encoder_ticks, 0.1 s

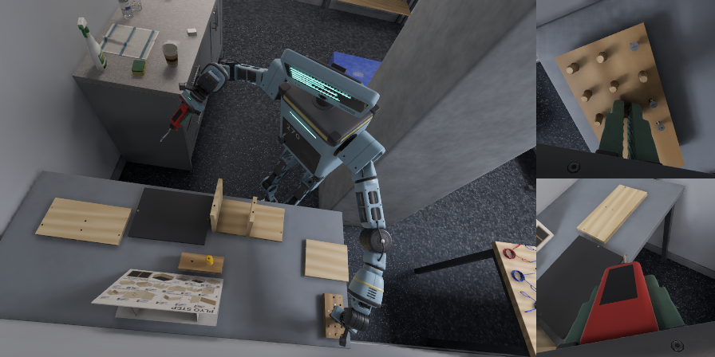R joints 37 66 -7 126 51 -77 37, 493 -397 1122, 76 0 -65, 0 -100 0, 42. L joints 59 62 -57 37 83 -71 -15, 397 704 807, -1 1 -100, 24 -97 -1, 6. Torso joints 493. Base. Camera 788 387 2058, -41 -29 -87, -77 62 15
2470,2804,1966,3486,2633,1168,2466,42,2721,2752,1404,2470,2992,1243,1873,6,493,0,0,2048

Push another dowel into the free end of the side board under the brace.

2470,2805,1967,3488,2634,1168,2467,32,2720,2754,1405,2472,2993,1242,1875,0,493,0,0,2048
